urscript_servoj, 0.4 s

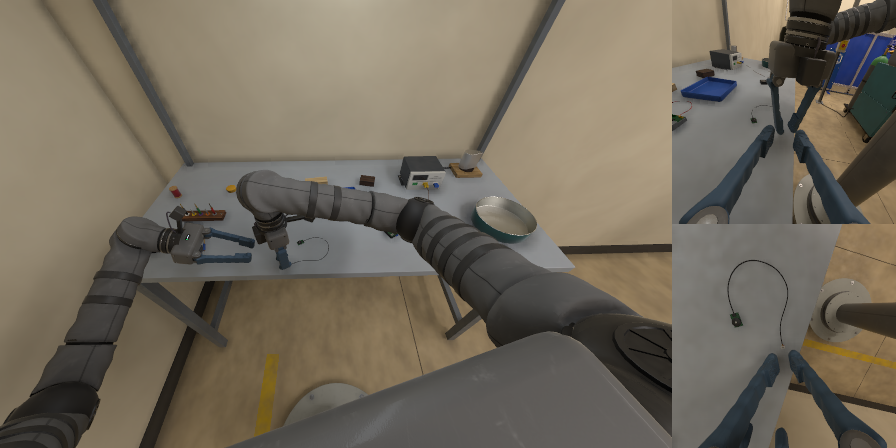R joints 64 11 -72 95 113 -131 24, 478 26 36, 0 0 -100, -98 -18 0, 16. L joints 31 29 -20 84 -109 112 -112, 504 111 81, -20 -93 -31, -98 21 0, 30. Camera 96 -22 576, 65 -18 -74, -27 -96 0
servoj([1.1240, 0.1993, -1.2485, 1.6603, 1.9694, -2.2846, 0.4155]) # right
rq_move(222) # right
servoj([0.5325, 0.5079, -0.3552, 1.4626, -1.8949, 1.9489, -1.9525]) # left
rq_move(193) # left

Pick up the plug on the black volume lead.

servoj([1.0862, 0.2140, -1.2415, 1.6596, 1.9223, -2.2686, 0.3794]) # right
